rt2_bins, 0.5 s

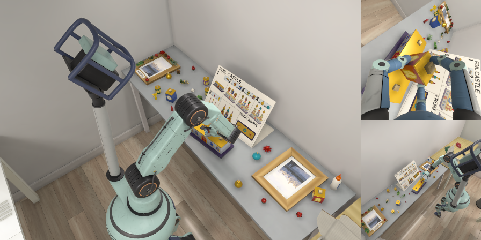R 461 170 184, 10 81 -57, 89 19 42, 48, tips 0 -32 146, 24 16 146, -30 18 147. Base. Camera -164 -695 1474, 30 58 -75, 82 -56 -10

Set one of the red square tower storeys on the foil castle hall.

0 134 205 121 129 127 192 195 128 128 128 128 128 128 128 128 128 128 128 128
